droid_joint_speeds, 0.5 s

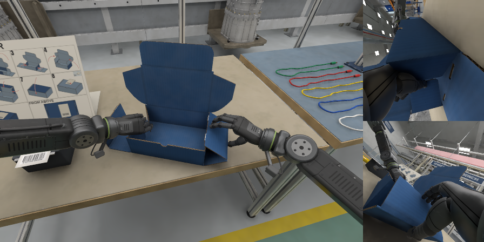R joints 15 54 -26 118 113 -26 -56, 476 -120 72, 38 64 -67, 33 58 75, 65, tips 12 0 104, 18 78 106, 3 77 105, -10 78 102, -23 79 90. L joints 97 58 -122 112 79 4 -55, 546 129 41, 79 -21 -58, 15 98 -16, 0, tips 14 -52 100, 13 -61 105, 5 -39 54, -9 -36 47, -18 -35 42. Torso joints 599. Base. Head 0 45. Camera 131 -2 473, 71 0 -70, 0 -100 0

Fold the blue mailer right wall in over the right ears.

[0.60, -0.01, -0.55, 0.02, -0.74, 0.03, 0.91, 0.29, 0.001, 0.015, 0.002, 0.000, -0.006, 0.000, 0.000, -0.003, 0.000, 0.000, -0.010, 0.000, 0.000, -0.008, 0.004, 0.00, 0.00, -0.01, 0.00, 0.00, 0.00, 0.00, 1.00, 0.000, 0.000, 0.000, 0.000, 0.000, 0.000, 0.000, 0.000, 0.000, 0.000, 0.000, 0.000, 0.000, 0.000, 0.000, 0.000, 0.000, 0.000, 0.000, 0.00, 0.00]
